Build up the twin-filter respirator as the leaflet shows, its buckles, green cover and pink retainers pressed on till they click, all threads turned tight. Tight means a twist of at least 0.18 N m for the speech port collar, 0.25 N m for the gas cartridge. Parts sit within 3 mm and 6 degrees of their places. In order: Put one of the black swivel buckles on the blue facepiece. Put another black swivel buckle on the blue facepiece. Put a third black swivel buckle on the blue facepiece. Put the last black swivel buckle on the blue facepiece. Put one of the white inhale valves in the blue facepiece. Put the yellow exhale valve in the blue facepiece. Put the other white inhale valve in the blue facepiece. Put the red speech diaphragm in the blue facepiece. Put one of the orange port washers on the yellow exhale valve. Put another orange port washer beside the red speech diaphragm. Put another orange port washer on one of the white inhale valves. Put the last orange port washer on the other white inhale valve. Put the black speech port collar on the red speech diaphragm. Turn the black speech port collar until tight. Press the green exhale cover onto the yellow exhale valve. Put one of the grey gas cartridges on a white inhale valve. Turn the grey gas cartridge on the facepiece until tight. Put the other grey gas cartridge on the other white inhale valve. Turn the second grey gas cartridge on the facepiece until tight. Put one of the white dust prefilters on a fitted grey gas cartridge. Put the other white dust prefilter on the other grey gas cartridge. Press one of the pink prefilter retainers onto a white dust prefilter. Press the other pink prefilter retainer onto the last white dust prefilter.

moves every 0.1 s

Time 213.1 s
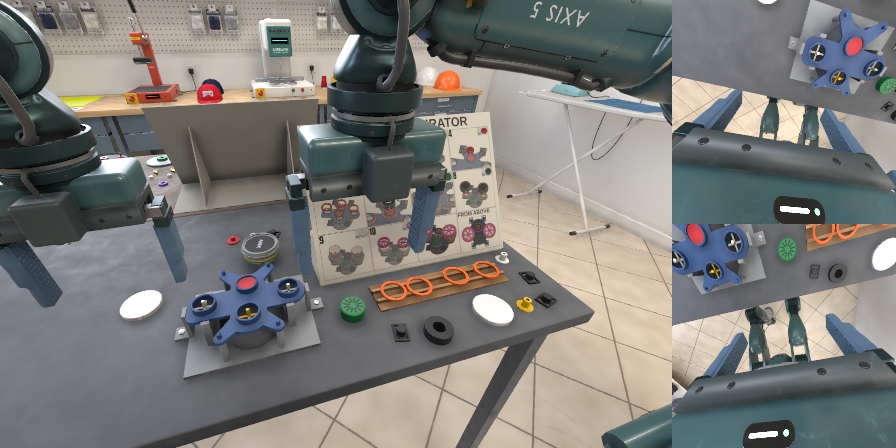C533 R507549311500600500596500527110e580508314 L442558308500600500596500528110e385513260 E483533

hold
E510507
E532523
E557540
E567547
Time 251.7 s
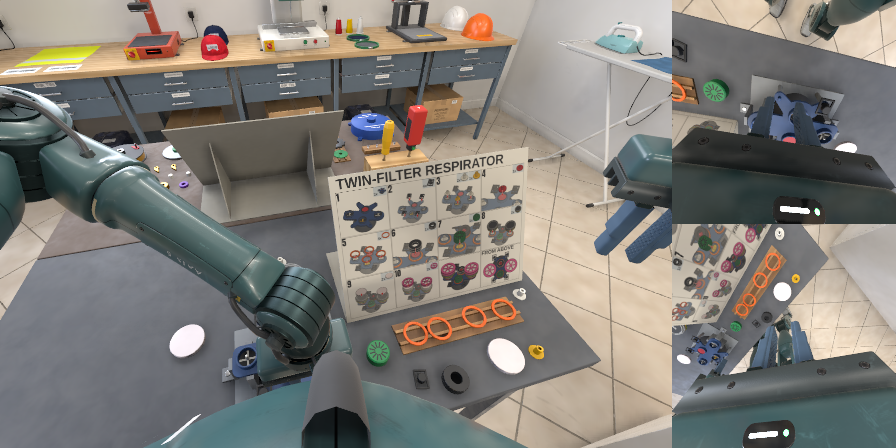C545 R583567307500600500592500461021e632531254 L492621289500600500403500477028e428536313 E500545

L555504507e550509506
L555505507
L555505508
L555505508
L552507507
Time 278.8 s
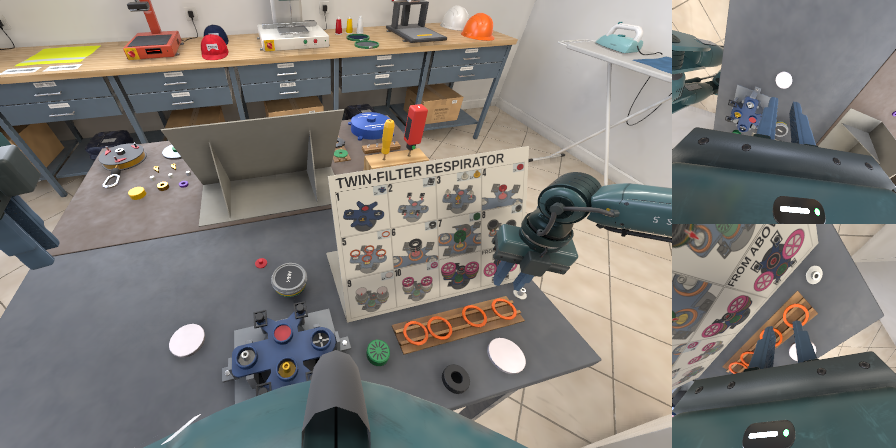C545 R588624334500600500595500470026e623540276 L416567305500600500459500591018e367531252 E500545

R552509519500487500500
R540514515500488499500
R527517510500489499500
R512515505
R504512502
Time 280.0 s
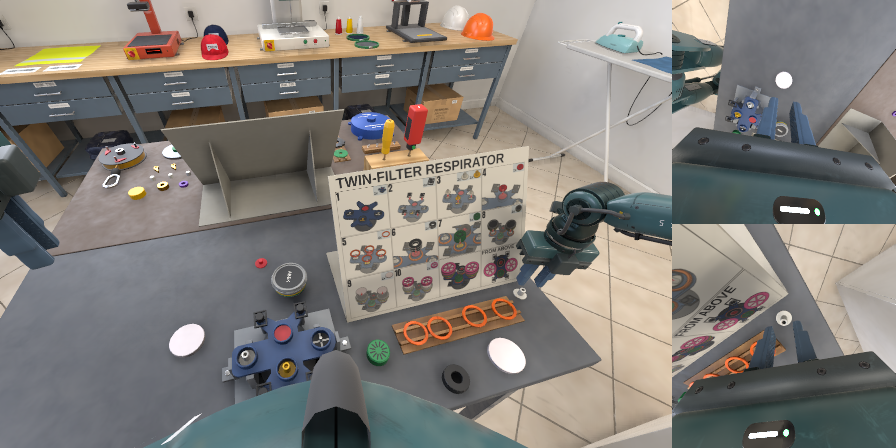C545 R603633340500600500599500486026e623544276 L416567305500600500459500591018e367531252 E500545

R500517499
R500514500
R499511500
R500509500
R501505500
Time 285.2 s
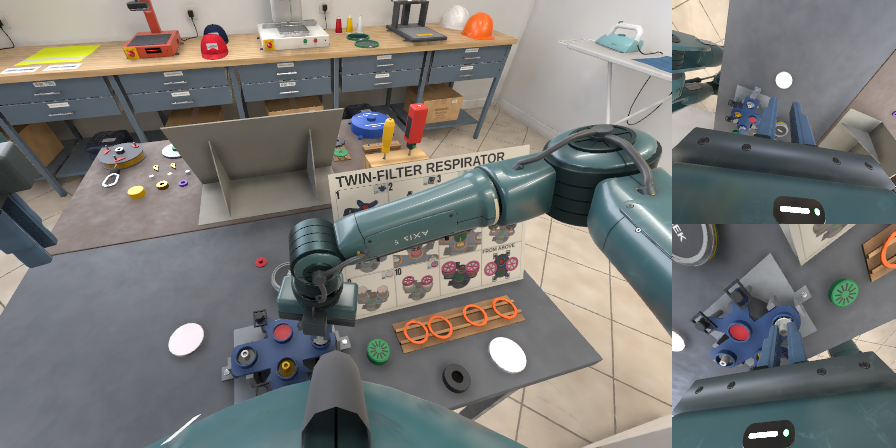C545 R494623309500600500599500487011e565545314 L416567305500600500459500591018e367530253 E500545

R500507500
R500506501
R500506500
R500504500
hold
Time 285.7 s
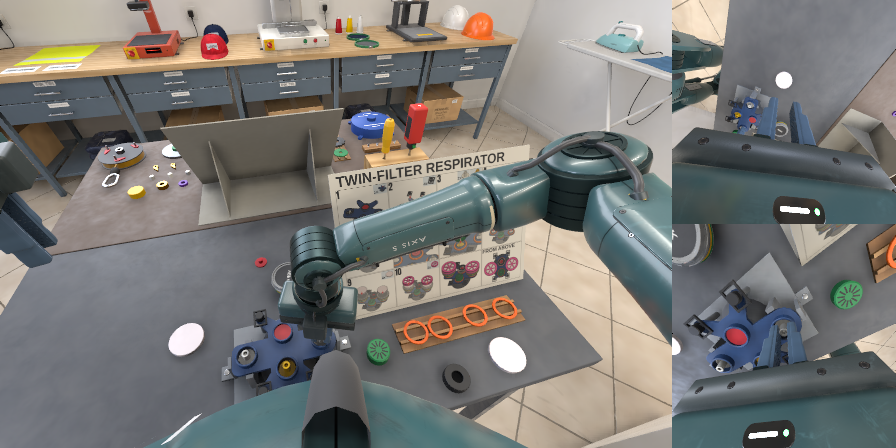C545 R494626309500600500599500487011e564547314 L416567305500600500459500591018e367530253 E500545

hold
hold
R500501500500500500507
hold
hold
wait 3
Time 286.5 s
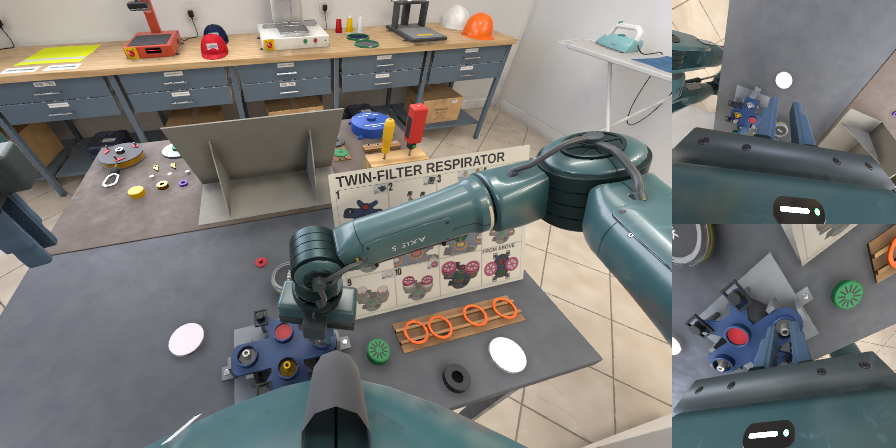C545 R494626309500600500599500487018e564547314 L416567305500600500459500591018e367530253 E500545

R501492500 L506508507500500500507
R503483500 L512517516
R511474501500502500500 L518526526
R523469501500503500500 L522532533e512489534
R536466500500504500500 L525537537e516490540
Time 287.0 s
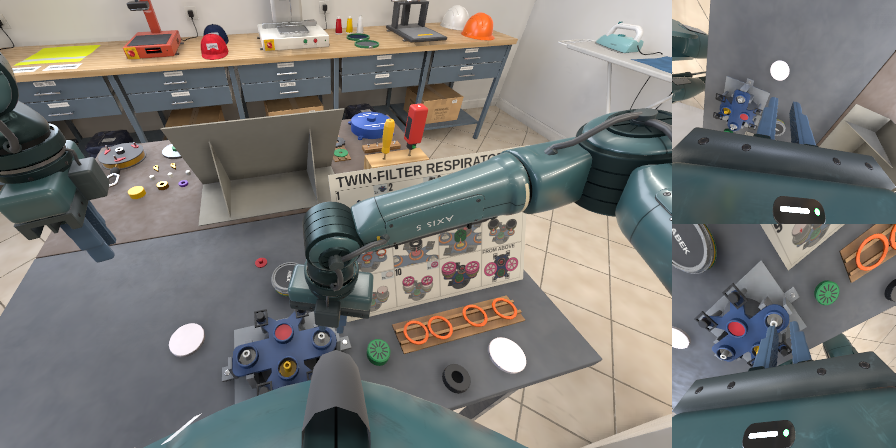C545 R500615309500600500599500484018e570541313 L424579317500600499459501591023e370528263 E500545

R546466500500504500500 L528540540e521494545
R551469500499504500500 L529542541
R553470499499504500500 L528542542
R553470499500504499500 L528541542
R553470500500504499500 L528541541
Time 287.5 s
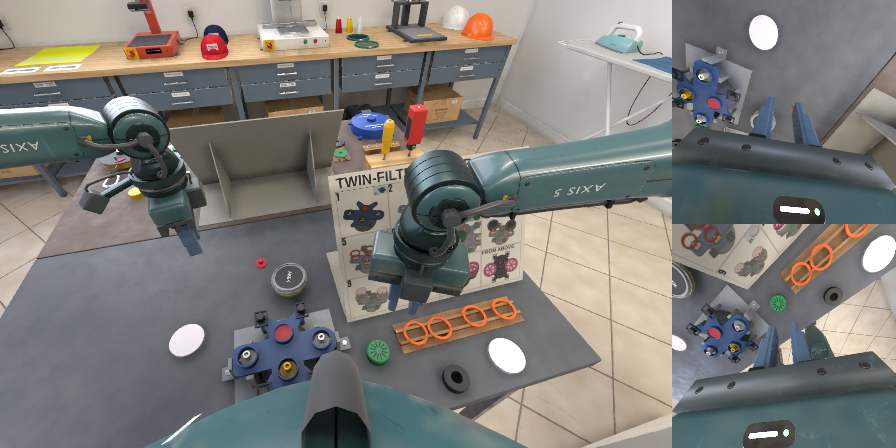C545 R527598308500600501597501477018e598531301 L439601338500600499459501591025e384529287 E500545

R553471500500504499500 L528542541
R553471500500505500500 L528542541
R553470500500505500500 L527542538
R553470500499504499500e535496452 L524541534e539522526
R553470500499504499500e529497452 L517537525
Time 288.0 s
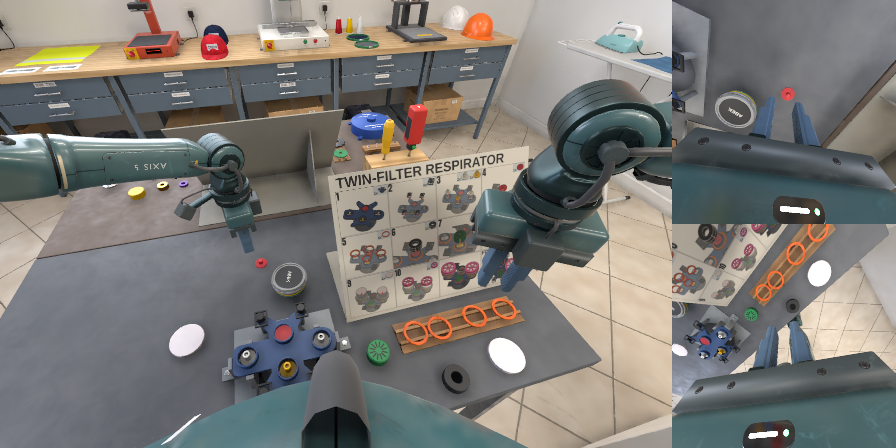C545 R555582308499600500595501469018e622528277 L453623358500600499459501591025e405540305 E500545

R553471500500504499500 L510530516
R552471500500504499500 L505522508
R549473500500504499500 L502514503
R540478500499504499500 L500507501
R531483501500504499500
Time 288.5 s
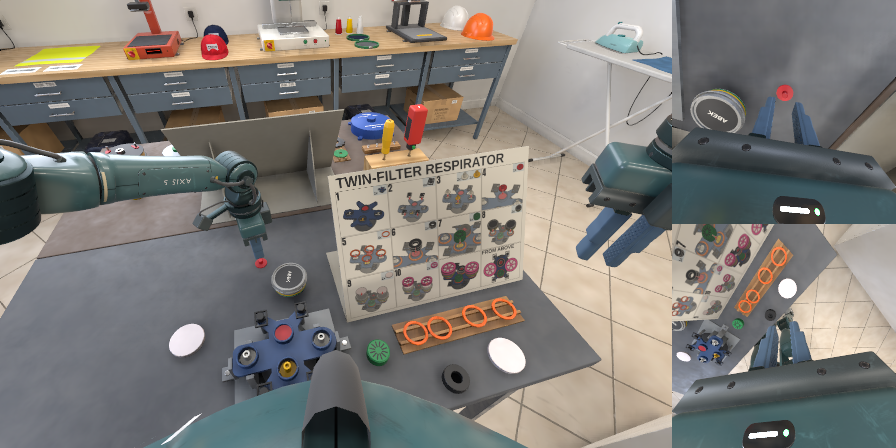C545 R579569307499600500592501462018e631531257 L454632361500600500459500591025e411546308 E500545

R517490501
hold
hold
hold
hold
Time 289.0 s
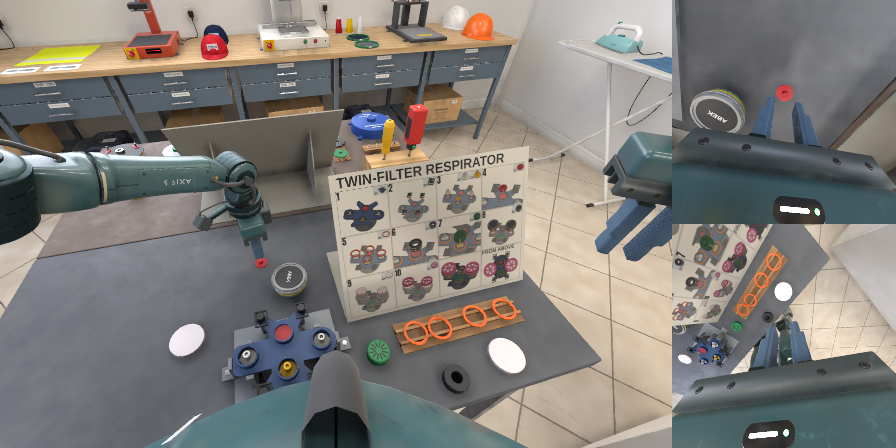C545 R582567307500600500592500461018e632532254 L454632361500600500459500591025e411546308 E500545

L500508501
L500517501
L500521501
L499518501
L499514500
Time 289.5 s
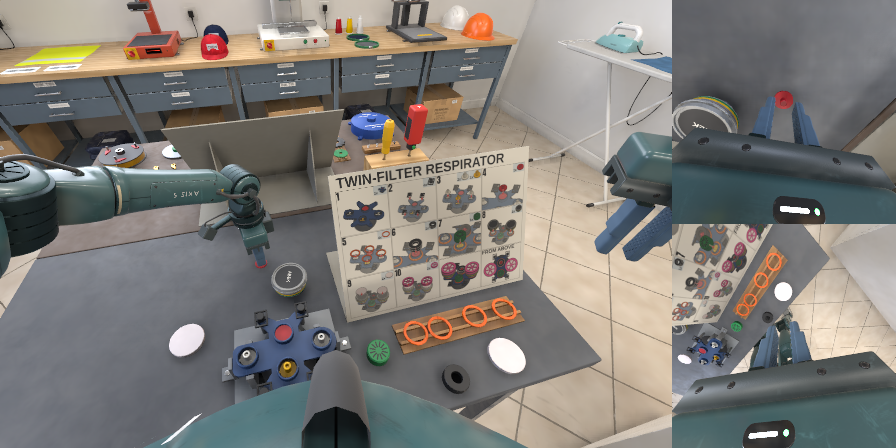C545 R582567307500600500592500461018e632532254 L454640361500600500459500591025e413551308 E500545

L500511500
hold
L500501500
hold
L500500500500500500483
hold
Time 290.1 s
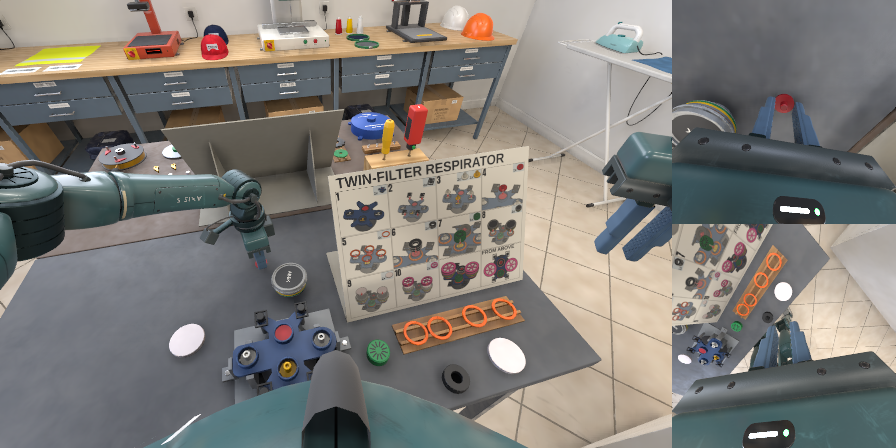C545 R582567307500600500592500461018e632532254 L454642361500600500459500591025e414552308 E500545

hold
hold
L500500499500500500497
hold
hold
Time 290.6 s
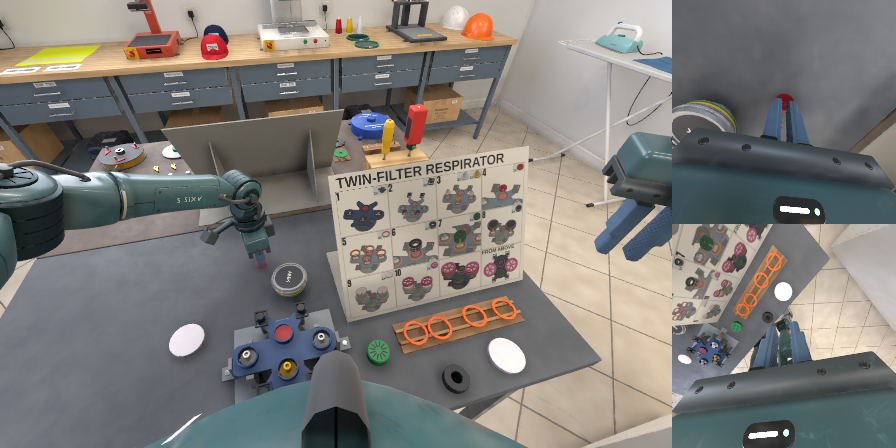C545 R582567307500600500592500461018e632532254 L454642361500600500459500591008e414552308 E500545

hold
L500492500
L500483499
L503472493
L507467484
